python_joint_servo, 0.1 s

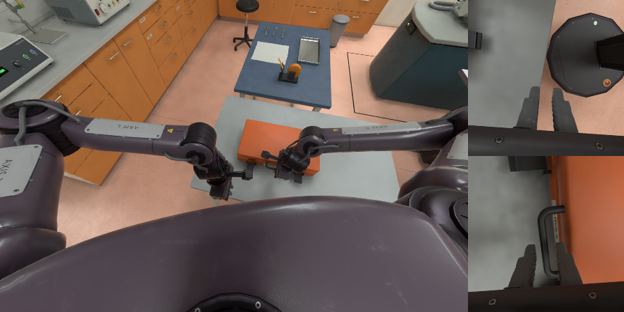R joints 77 66 -117 125 -50 -39 73, 356 -250 861, 27 -4 -96, 87 -41 26, 24. L joints 82 20 -103 122 -68 -13 79, 277 -24 936, -6 -20 -98, -94 34 -1, 15. Torso joints 808. Base. Head -10 62. Camera 119 -13 1499, 46 -8 -88, -17 -98 0
right.servo_j([1.352, 1.154, -2.042, 2.182, -0.874, -0.680, 1.267])
right.gripper.move(0.024)
left.servo_j([1.428, 0.346, -1.797, 2.121, -1.189, -0.233, 1.373])
left.gripper.move(0.015)
torso.move(0.808)
base.move(0.000, 0.000, 0.000)
head.move(-0.175, 1.081)

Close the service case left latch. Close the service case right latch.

right.servo_j([1.413, 1.201, -2.055, 2.252, -0.927, -0.667, 1.349])
left.servo_j([1.354, 0.378, -1.802, 2.085, -1.092, -0.324, 1.451])
left.gripper.move(0.000)
